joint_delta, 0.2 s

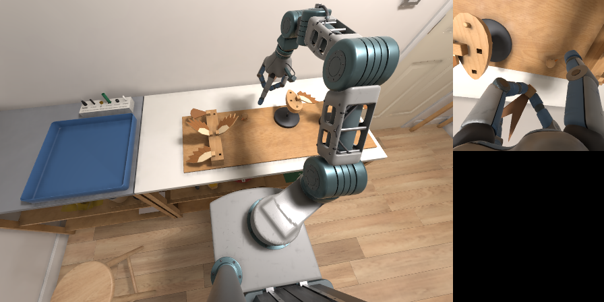R joints 63 -62 28 81 -14 64 -47, 602 -114 194, 12 10 -99, 52 84 15, 10, tips 0 -14 156, 98 0 156, 0 14 156, -98 0 156. Torso joints 583. Base. Head -8 61. Camera 5 154 737, 48 -7 -87, -14 -99 0

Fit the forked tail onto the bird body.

R476563536426499583382490t500516491i500500500m500474483r500500500 B500500500 E499500
